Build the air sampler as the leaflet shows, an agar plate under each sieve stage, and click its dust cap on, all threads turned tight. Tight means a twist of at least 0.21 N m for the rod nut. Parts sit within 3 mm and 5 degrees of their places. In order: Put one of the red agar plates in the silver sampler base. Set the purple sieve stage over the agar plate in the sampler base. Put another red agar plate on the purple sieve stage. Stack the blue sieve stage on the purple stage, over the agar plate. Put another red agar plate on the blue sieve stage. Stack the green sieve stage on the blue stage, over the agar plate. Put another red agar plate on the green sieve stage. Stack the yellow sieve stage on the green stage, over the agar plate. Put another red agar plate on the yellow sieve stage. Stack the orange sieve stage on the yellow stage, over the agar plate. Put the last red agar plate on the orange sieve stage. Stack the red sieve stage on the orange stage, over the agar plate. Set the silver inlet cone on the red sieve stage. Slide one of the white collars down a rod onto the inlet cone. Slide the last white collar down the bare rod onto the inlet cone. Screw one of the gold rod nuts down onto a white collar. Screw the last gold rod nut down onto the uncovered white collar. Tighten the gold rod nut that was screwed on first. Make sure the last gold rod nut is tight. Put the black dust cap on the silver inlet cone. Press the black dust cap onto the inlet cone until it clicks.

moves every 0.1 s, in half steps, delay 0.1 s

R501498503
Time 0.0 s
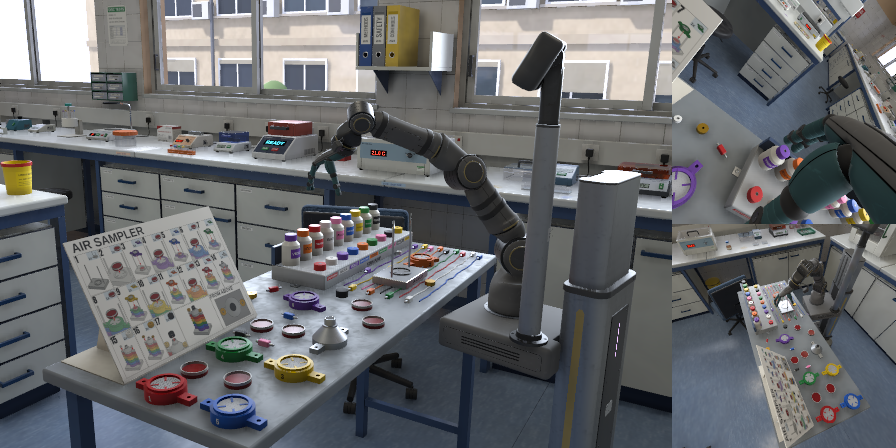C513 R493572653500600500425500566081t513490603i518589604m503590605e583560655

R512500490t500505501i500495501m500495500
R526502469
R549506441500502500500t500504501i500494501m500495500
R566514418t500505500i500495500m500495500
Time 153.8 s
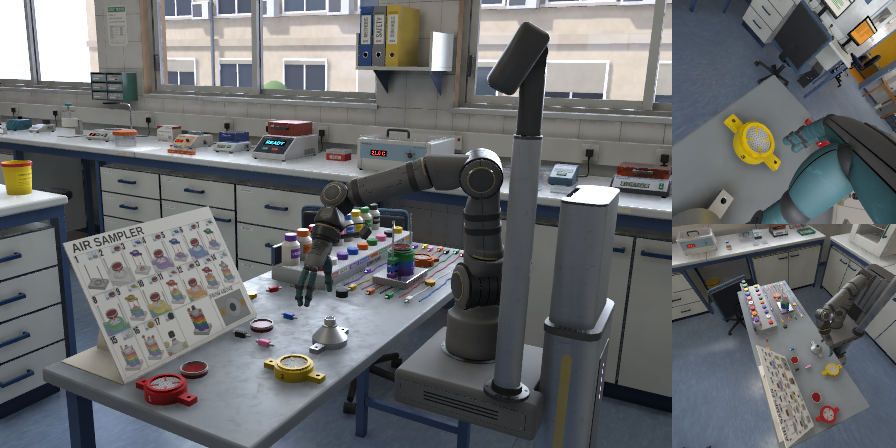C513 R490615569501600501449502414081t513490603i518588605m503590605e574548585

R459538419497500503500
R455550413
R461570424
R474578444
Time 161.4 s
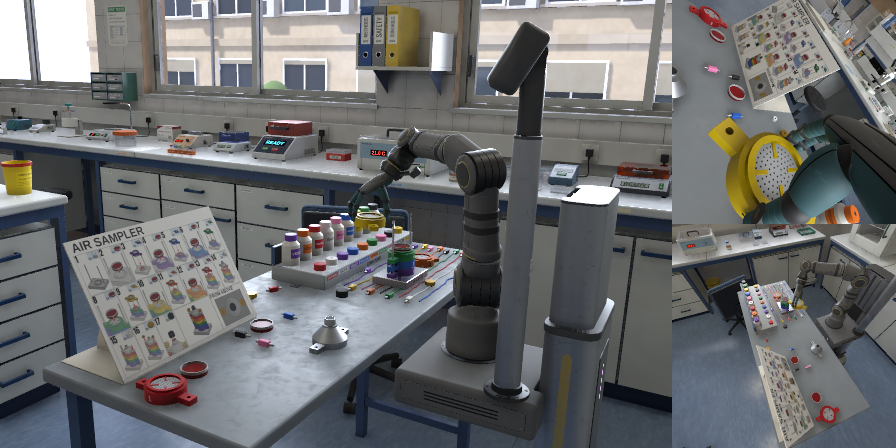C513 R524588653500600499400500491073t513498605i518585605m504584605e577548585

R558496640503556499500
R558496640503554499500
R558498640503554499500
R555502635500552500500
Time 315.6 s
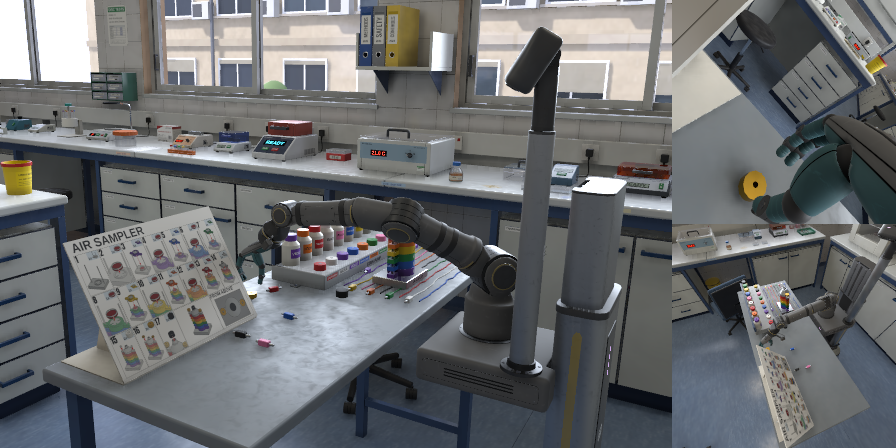C513 R445634656500600500412500548044t513511604i518568605m504568605e540582612

R499544502
R499546502
R501538503
R502528501498500499500
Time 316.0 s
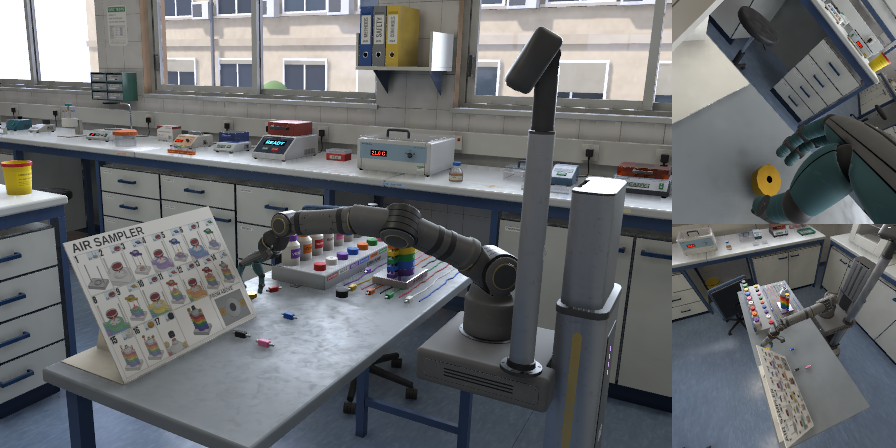C513 R444641656500600500412500548044t513511604i518568605m504568605e538585610

R502514501
hold
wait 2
Rt500505500i500495500m500495500
hold
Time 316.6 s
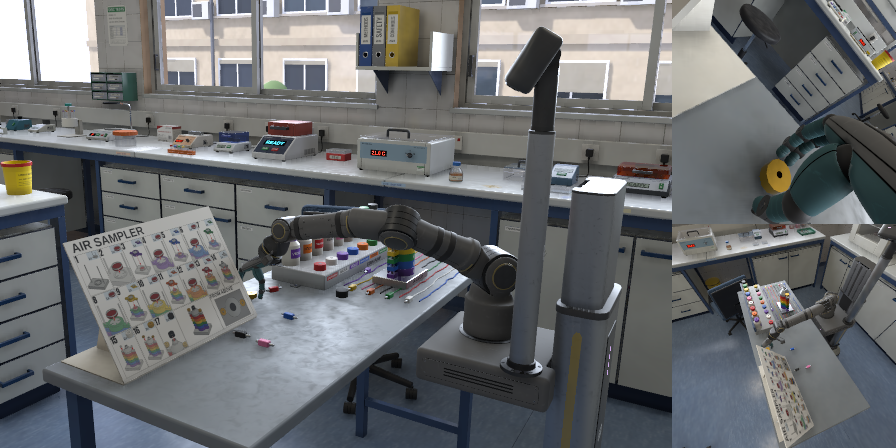C513 R445644656500600499412500548044t513511604i518567605m504567605e538586611

Rt500505500i500495500m500495500
Rt500504500i500495500m500495500
Rt500504500i500495500m500495500
Rt500504500i500495500m500495500
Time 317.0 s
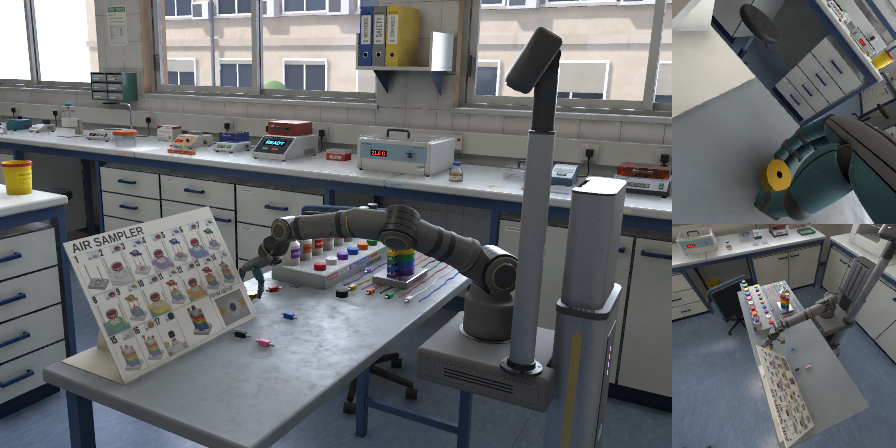C513 R445644656500600499412500548033t513516604i518562605m504561605e538586611

Rt500504500i500495500m500495500
Rt500504500i500495500m500495500
Rt500501500i500499500m499500500
Rt500508498i500496499m500499499
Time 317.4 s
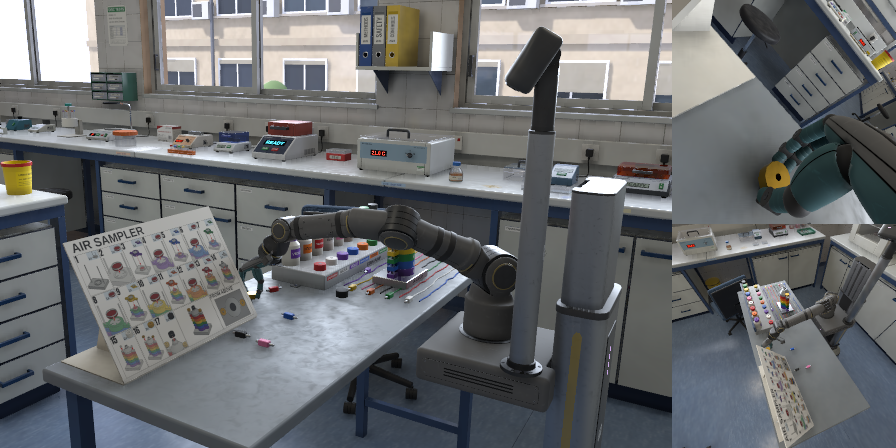C513 R445644656500600499412500548025t513519605i518557606m504556606e538586611

Rt501516496i499492497m500496498
Rt502519494i499489496m500494497
R501486503t501514496i500491497m500494498
R503462503t501512497i500492498
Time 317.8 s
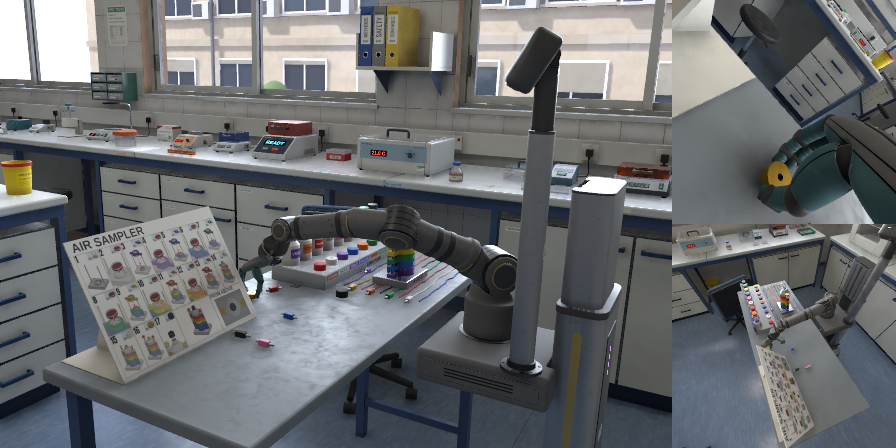C513 R445644656500600499412500548021t513522604i517555605m503556605e538586610

R511428506t500511497
R519396511
R536376519t500513497m501494498
R553372530t500515496i499492498m501493498
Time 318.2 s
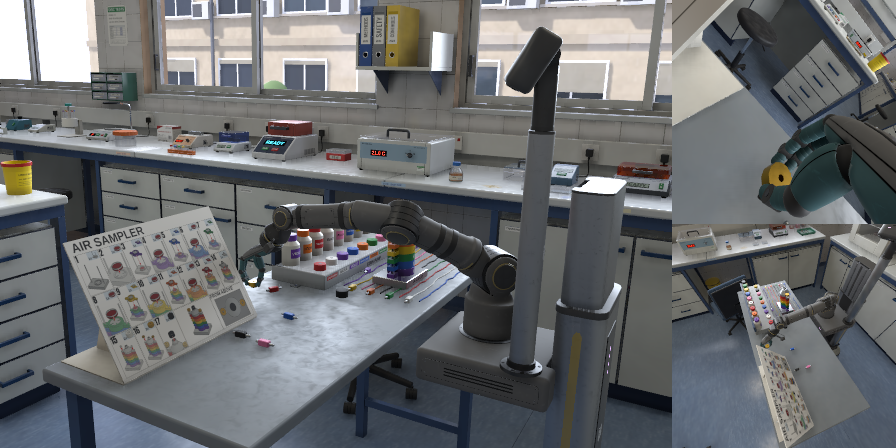C513 R446633657500600499412500548021t513522604i518554605m503556605e540582611

R575380540t501517495i499491497
R591394548i499490497m500492497
R603410556
R612424562
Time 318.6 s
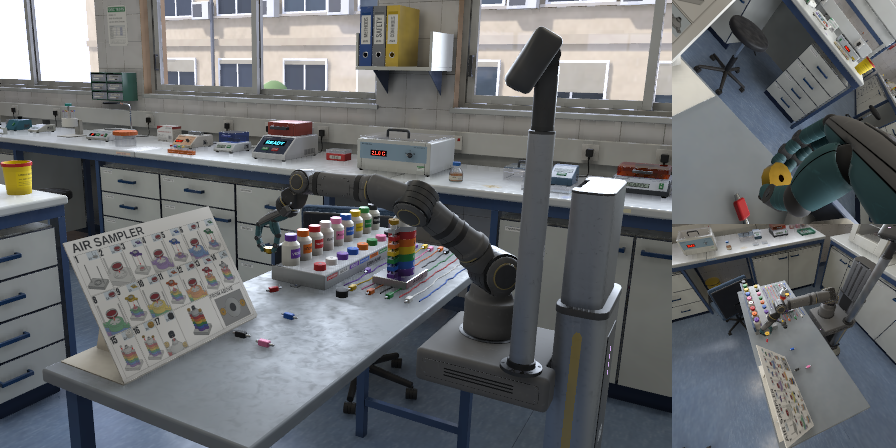C513 R458612663500600499412500548020t513522604i518554605m504556605e548570611

R617436564501498498500
R623444566501496498500e582440521
R625452566501494498500e586446527
R628460570500494500500
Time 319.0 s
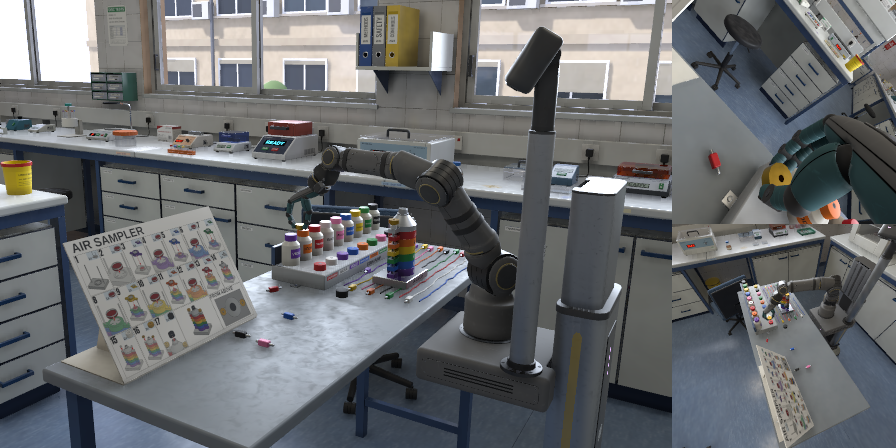C513 R479599674500600500412500547020t513522604i518554605m503556605e562558613

R629468568498492499500
R628474570499494497500
R628476570501494498500
R628478570501494498500
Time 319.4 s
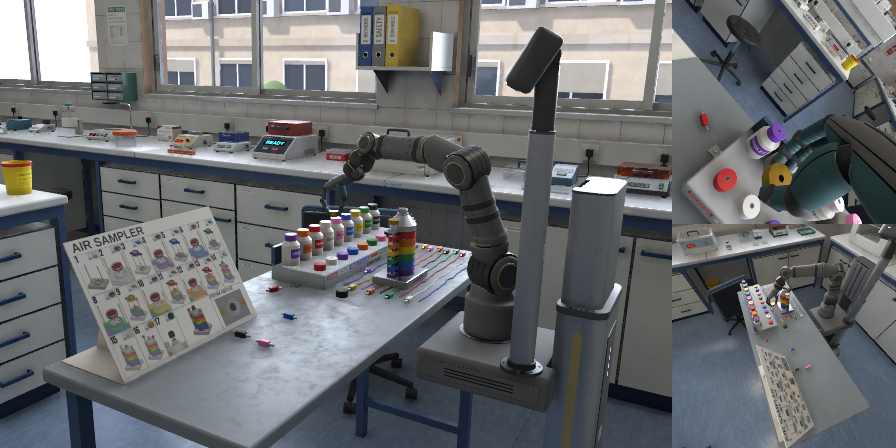C513 R505592688500600499409500542020t513522604i518554605m503556605e582549620

R630484569500492500500
R630486570498492499500e587498547
R632488571500494500500e570504536
R630490570501494498500e551508529
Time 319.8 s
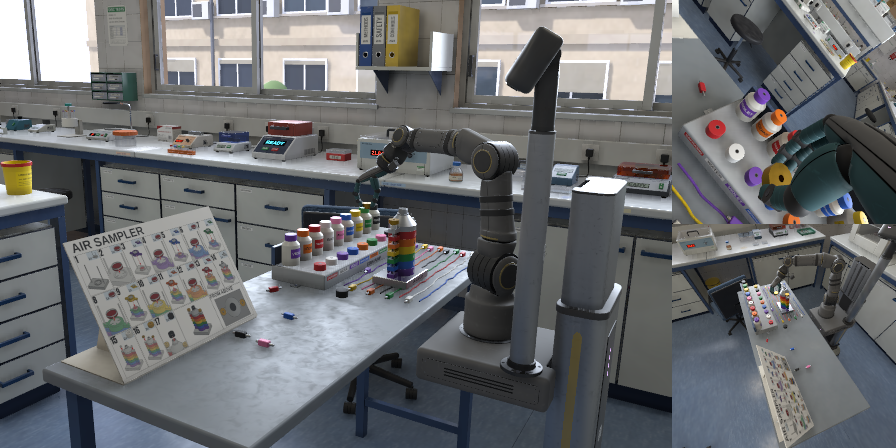C513 R529589700500600499408500538020t513522604i518554605m503556605e598548629

R629494568501494498500
R627496567501494498500
R605508557499494497500
R567524537
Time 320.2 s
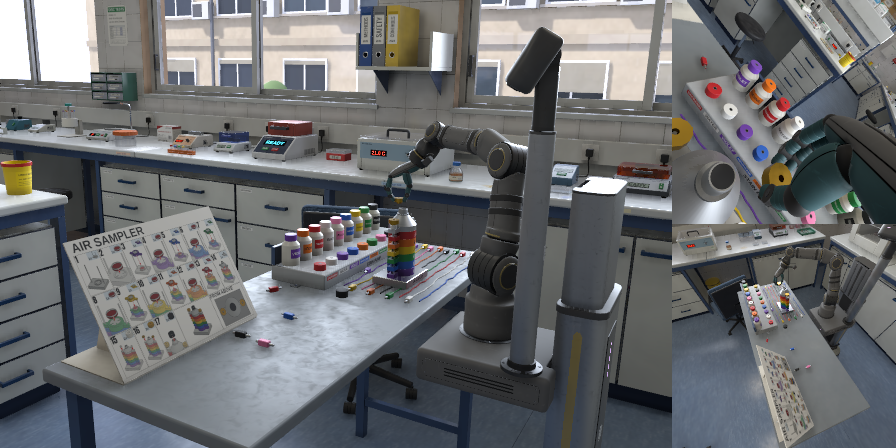C513 R549588711500600500406500535020t513522604i518554605m503556605e606550634

R530530517
R509520505500500500500
Rt500514496i500493498m501493498
Rt499511497i500494498m501494498
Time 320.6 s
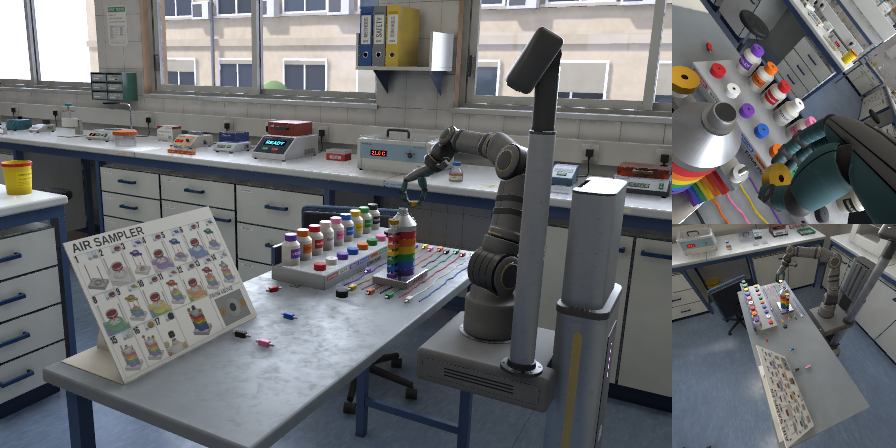C513 R559592716501600499406501533020t513522604i518554605m503556605e611552637

hold
hold
R498500499t501512497
R496500499
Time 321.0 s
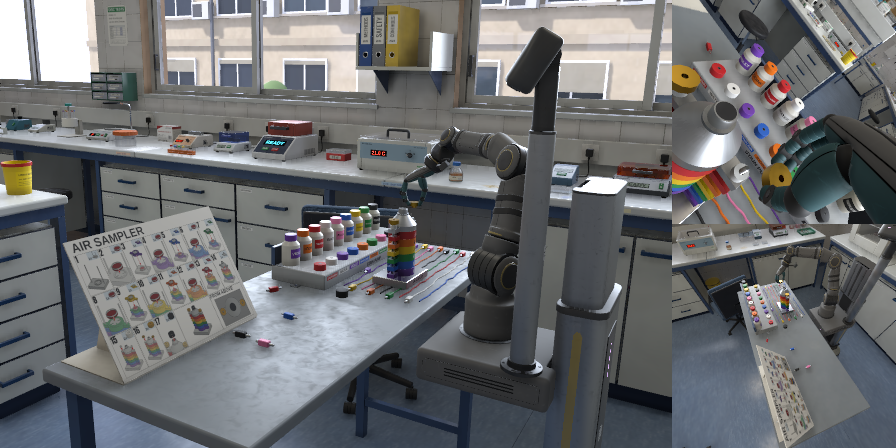C513 R559592715500600499406500533021t512522604i518553605m504556605e611552637

R495498490
R490500480
R491502473502500501500
R489506477
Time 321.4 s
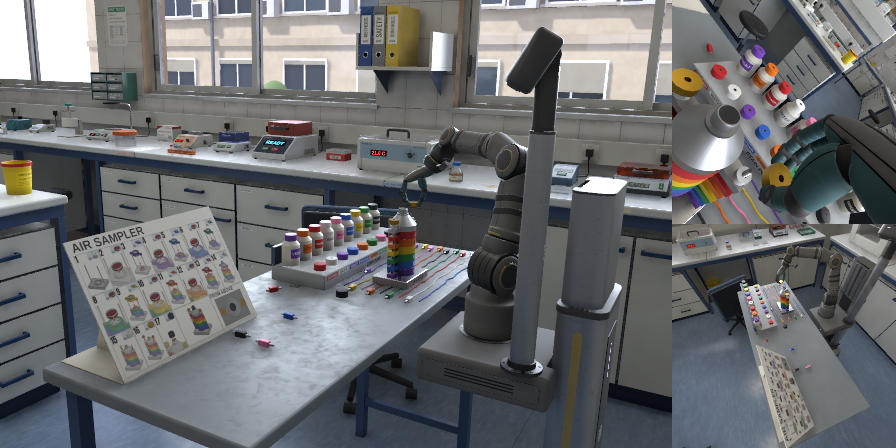C513 R558592713500600499406500533021t512522604i518554605m504556605e609551633

R491510484
R493512489
R496512494
R498510499
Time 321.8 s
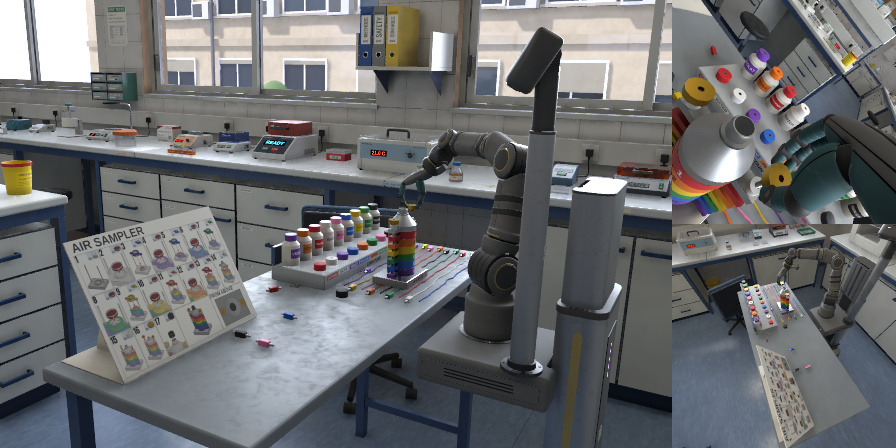C513 R556594710500600500406500533021t512522604i518554605m504556605e608550631

R499512502
R499512502
hold
hold
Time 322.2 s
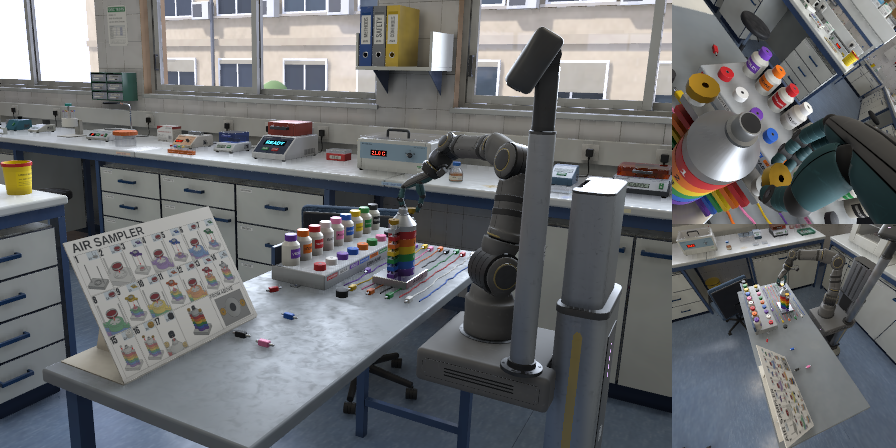C513 R556596710500600500406500533021t512522604i518554605m504556605e608550631

R500500500
hold
hold
R500502500
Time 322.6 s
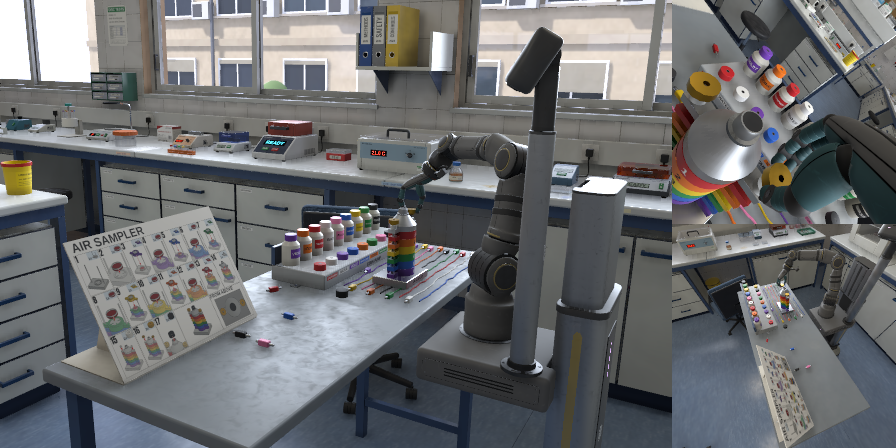C513 R556597710500600500406500533021t512522604i518554605m504556605e608550631

R499506502
R499508502
R500508500
R500506500
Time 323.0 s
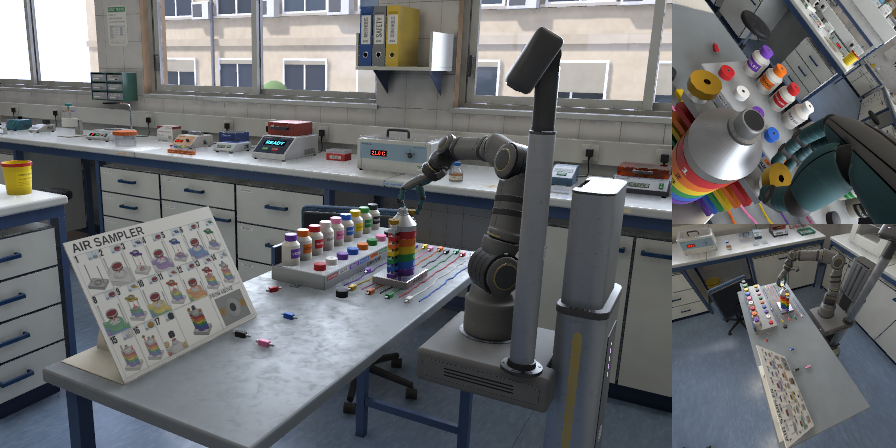C513 R556597710500600500406500533021t512522604i518554605m504556605e609550631

hold
Rt502513497m500493498
Rt502515496i499493498m500492497
Rt502517496i499491498m500491497
R499500502500506500500t502517495
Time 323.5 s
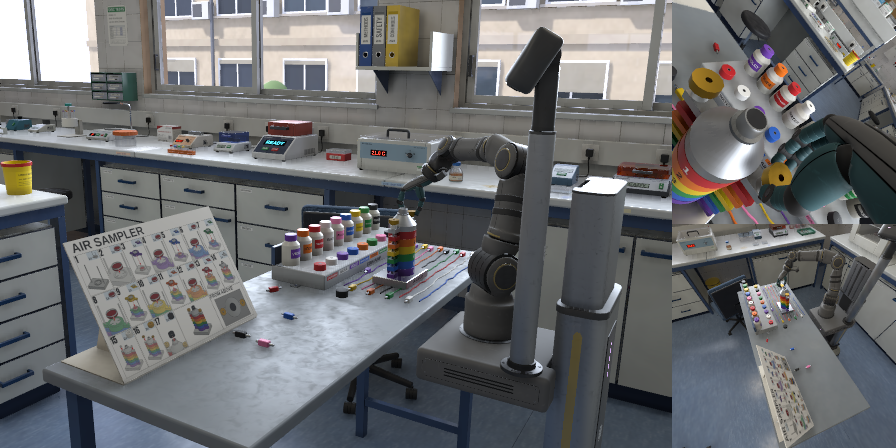C513 R556598710500600500406500533020t513522604i518554605m503556605e609550631

R499502502500532500500i499490497e506496479
R497502503499564497500e519498464
R497502503499588497500e525500460
R499502504501606498500e514500461
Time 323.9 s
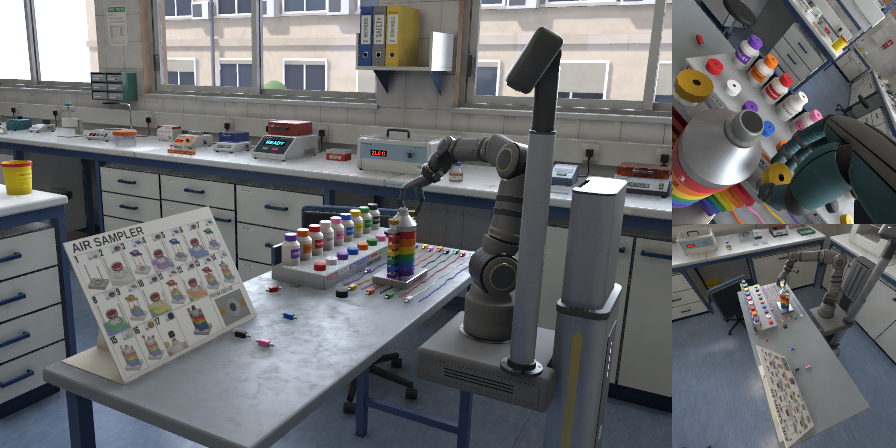C513 R556598710500600500413500549020t513523604i518554605m503556605e610549628

R498502506500618500500e497496467
R498502506502626501500e478494484
R500502506502630501500e458492504
R500502506503632499500e434492519
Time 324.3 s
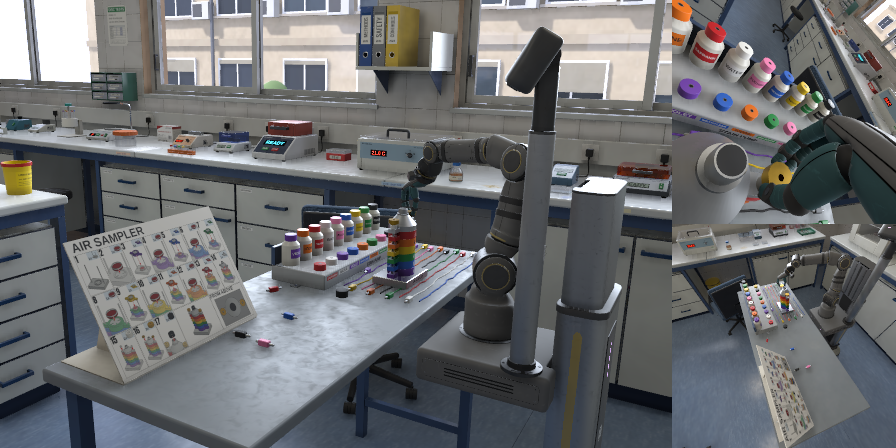C513 R555598711500600499465501594020t514523604i518554605m503556605e610549622

R502502507501634498500
R504504508501634498500e356502510
R506502506501634498500t499517495
R505496504503632499500
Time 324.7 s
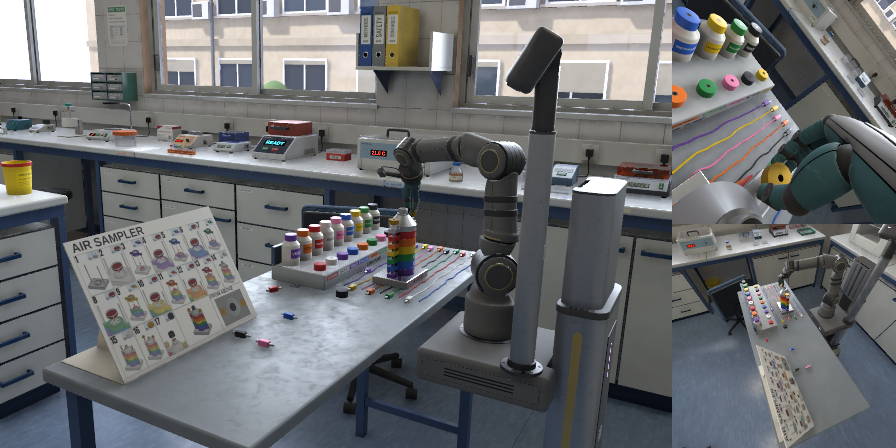C513 R556598712499600499554502584020t514521604i518553605m503555605e585549625

R505498504503628499500
R504500501501612498500e363580550
R504502501499596497500t500519494i499493498m501493497
R504500499498582499500e426574565
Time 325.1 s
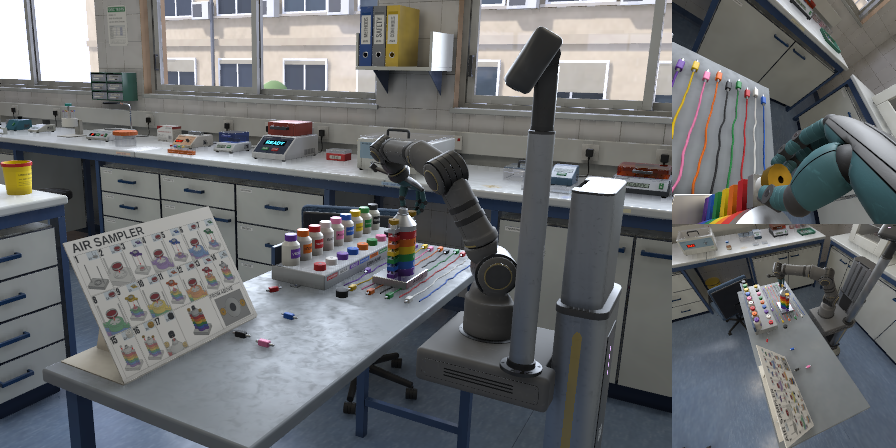C513 R557598712500600500597500524020t513521604i517552605m503555605e559561632

R502500501500558500500e448560549
hold
hold
R500500500500502500500
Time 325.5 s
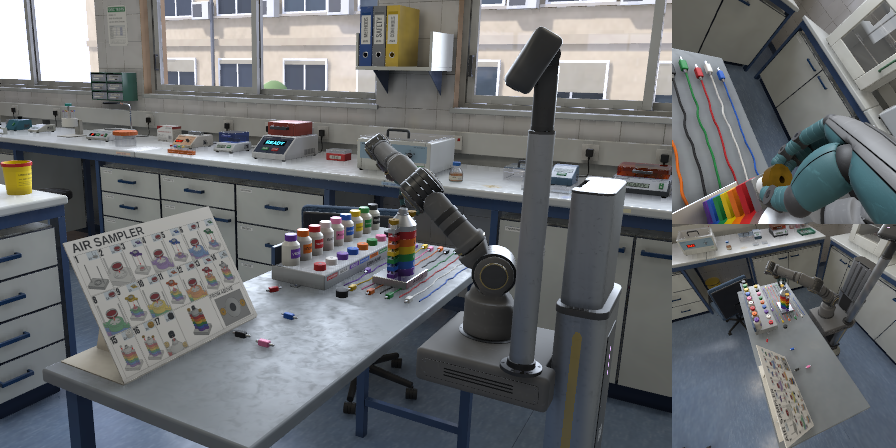C513 R557598712500600500600500493020t512521604i517553605m504556605e553569638

hold
Rt502516496i500494498m500493498
Rt501507499i500497499m500497499
R500498500500496500500t500499500i500501500m500501500
R499496497500464500500t500499500
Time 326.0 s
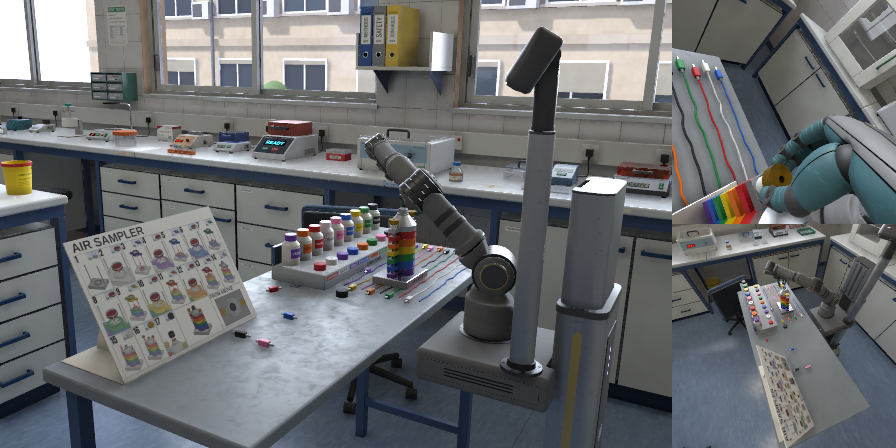C513 R557598712500600500600500493022t512520604i517554605m504556605e553569639

R498492495500420500500t500499500i500502500m500502500
R498490493500386500500t500498500i500502500m500502500
R500492494500372500500t500496500i500505500m500504500
R499496497501370498500t500495500i500508500m500505500
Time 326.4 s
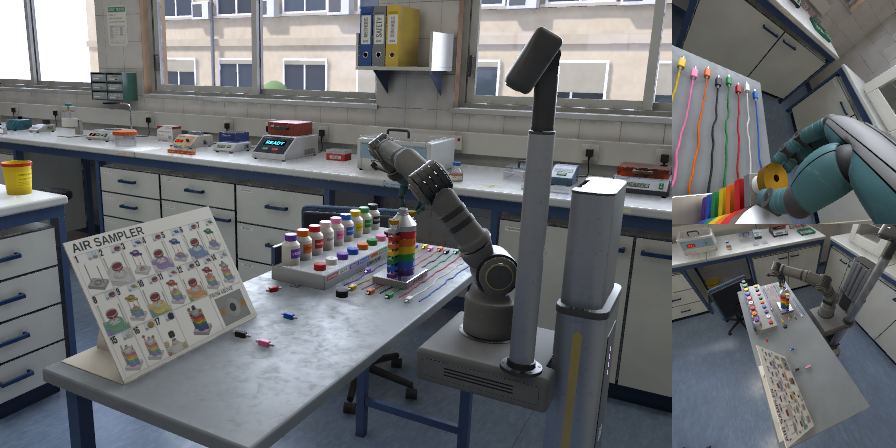C513 R557597711499600500592501540027t512518605i517557605m504559605e557562627

R498504499500368500500t500497500i500507500e625440437
R497506501500370500500t501499500i500504500e606462449
R497506501500370500500i500501500m500501500
R496502501500370500500
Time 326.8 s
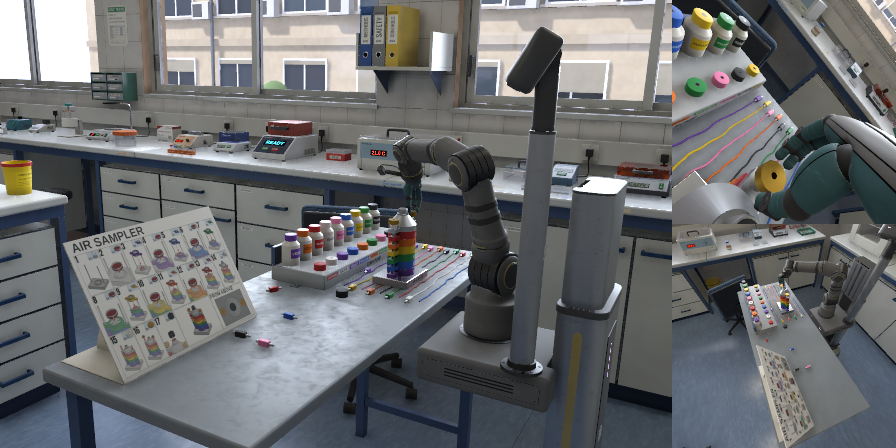C513 R556597711500600499523501597036t512515605i517564605m504563605e581550612

R497500501500370500500
R501498503502370501500
R501498503502370501500
R502498501502370501500
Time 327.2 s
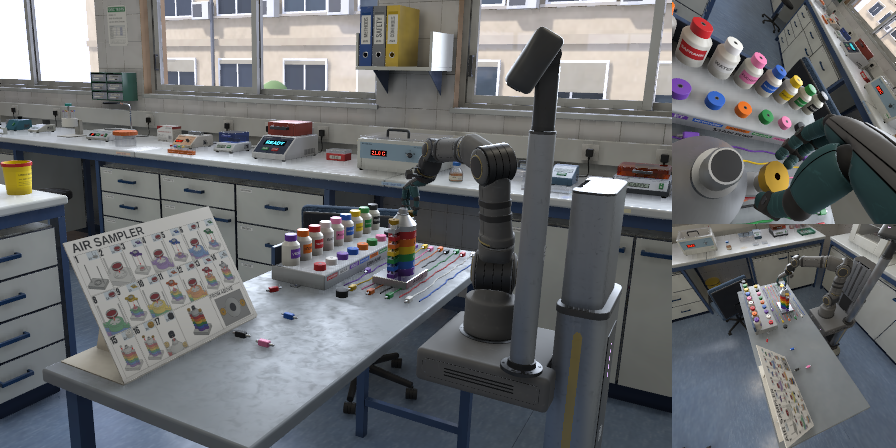C513 R556597711500600499454501589036t513515605i517564605m504563605e590548613

R501498503502368501500
R501498503502368501500
R501498503502368501500
R502500501500370500500e523532623
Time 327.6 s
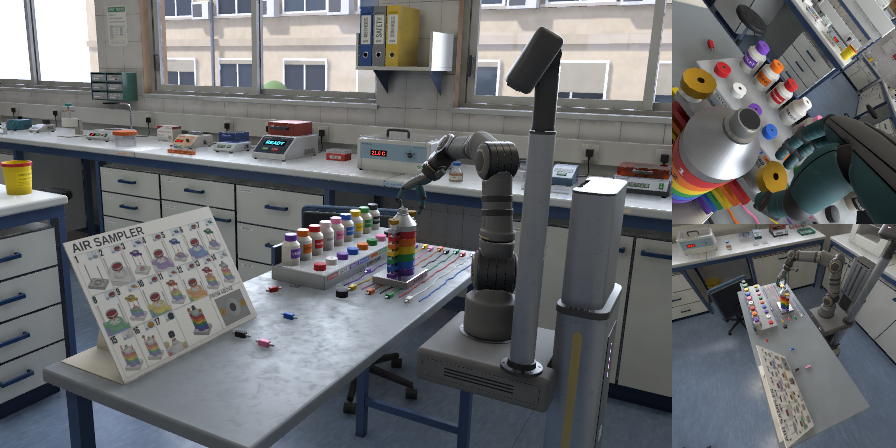C513 R556597711501600500401501517036t513515605i517564605m504563605e596549633

R504500501499370502500
R506502502499370502500
R503506503499374502500
R499508502500408500500
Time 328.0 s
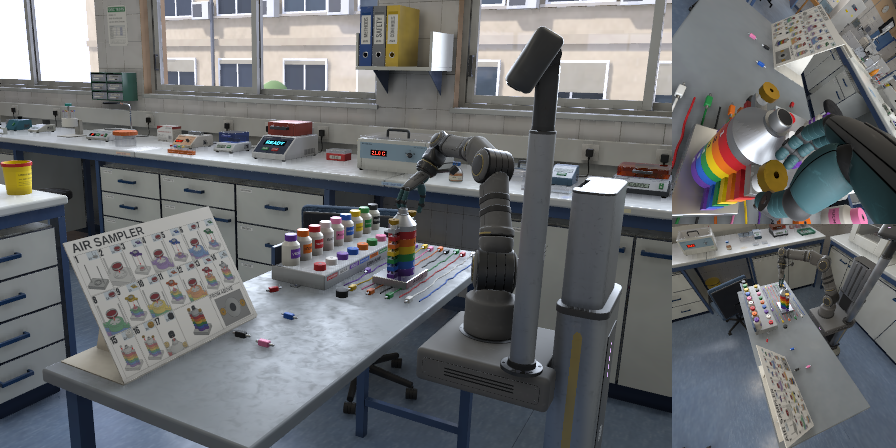C513 R557597711500600500415500448036t513515605i517564605m504563605e599555650

R499504502500452500500
hold
hold
hold
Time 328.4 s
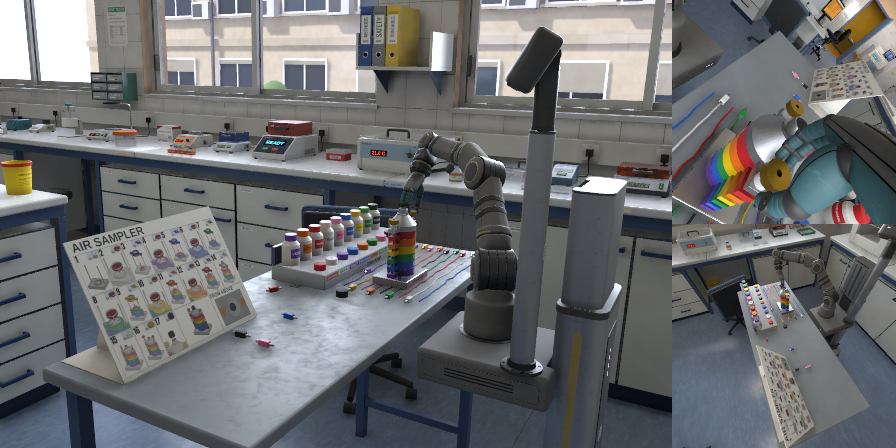C513 R557598711500600500435500424036t513515605i517564605m504563605e596562660

hold
hold
R498500499
R497500497
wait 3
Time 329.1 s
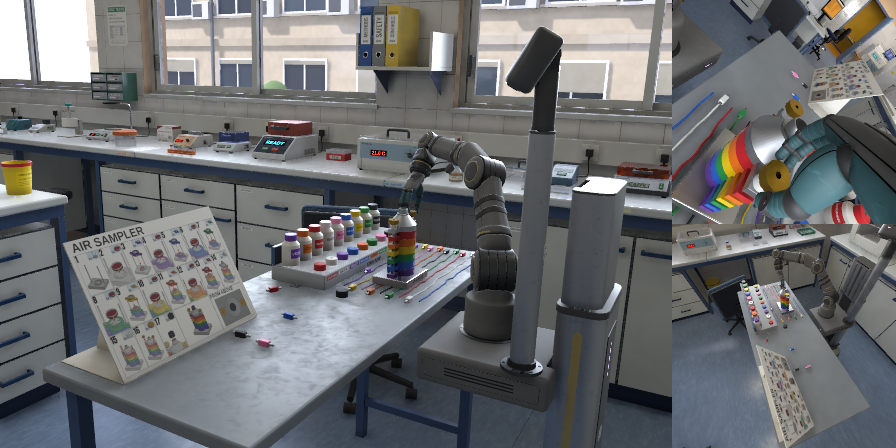C513 R557598711500600500435500424036t513515605i517564605m504563605e596562659

Rt500502500i500499500m500498500
Rt500505500i500495500m500495500
Rt500505500m500495500
Rt500505500i500495500m500495500
Rt500504500i500495500m500495500
Rt500499500i500495500m500495500
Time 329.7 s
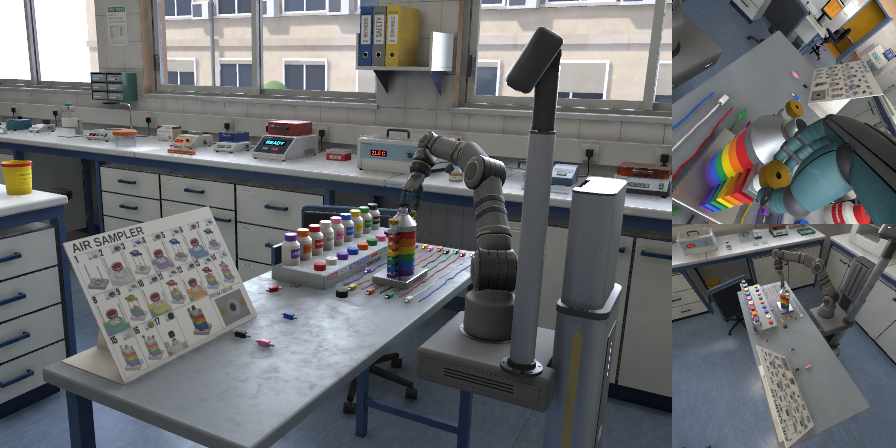C513 R557598711500600500435500424026t513520605i517559605m504558605e596562659

Rt500502500i500499500m500499500
Rt501510498i500496499m500498499
Rt501518495i500492497m500496498
Rt501520494i500489496m500494497
R499500502500502500500
